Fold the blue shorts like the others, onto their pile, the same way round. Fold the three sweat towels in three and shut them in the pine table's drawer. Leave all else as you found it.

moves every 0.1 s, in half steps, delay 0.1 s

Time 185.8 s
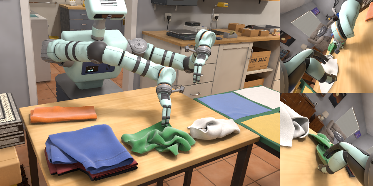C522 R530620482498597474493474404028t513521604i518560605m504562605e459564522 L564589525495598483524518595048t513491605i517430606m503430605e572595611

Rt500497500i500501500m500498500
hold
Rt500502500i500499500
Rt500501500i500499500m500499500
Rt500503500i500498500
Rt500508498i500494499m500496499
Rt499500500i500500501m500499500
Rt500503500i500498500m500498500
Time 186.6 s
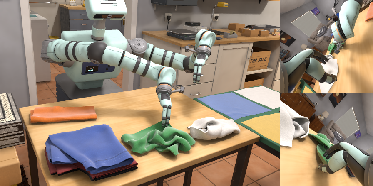C522 R530621482498597474493474404023t513523604i518558605m504559605e459564522 L564589525495598483524518595048t513491605i517430606m503430605e572595611

Rt500497502i500500501
Rt500501500i500497499
Rt501507498i500493498m500497499
Rt500501500i500498500m500497500
R495498501t500503500i500499500m500499500
Rt500507499i500497500m500499500
Rt501514496i500492498m500497499
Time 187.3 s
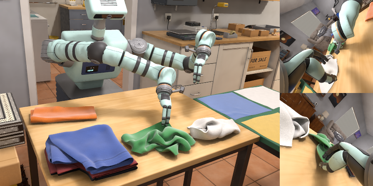C522 R530621482498597474493474404015t513526604i518553605m504555605e459564522 L564589525495598483524518595048t513491605i517430606m503430605e572595611

Ri500492498m500496499
Rt501509497i500493498m500496499
R496496502m500497499
Rt501508497i499493498m500497500
Rt500509497
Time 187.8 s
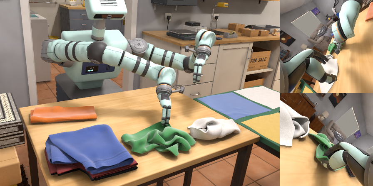C522 R530621482498597474493474404002t514534602i518549604m504550603e459564522 L564589525495598483524518595048t513491605i517430606m503430605e572595611

Ri499492498m500498500
Rt501510496i500491497
R496498502m500498499
Rt501511496
Ri499491497
hold
Rm500498500
Ri499490496
hold
R493492500501494498500 L498496499500498500500
